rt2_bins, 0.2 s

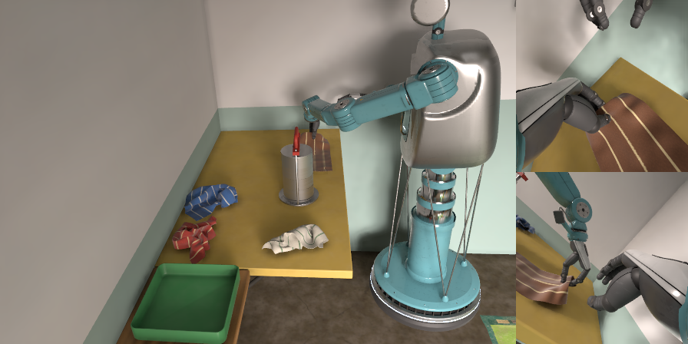R 406 -204 141, 66 12 -74, 73 14 67, 37, tips 15 21 124, 21 73 125, 4 73 125. L 525 -132 56, 7 -4 -100, -22 97 -6, 0, tips 15 -42 122, 20 -57 124, 4 -56 124. Base. Camera 156 1593 865, 31 -82 -48, -95 -31 -8

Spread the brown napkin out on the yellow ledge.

0 128 128 128 128 128 128 155 128 128 128 128 128 128 128 128 128 128 130 130 128 127 128 255 128 128 128 128 128 128 128 128 128 128 128 128
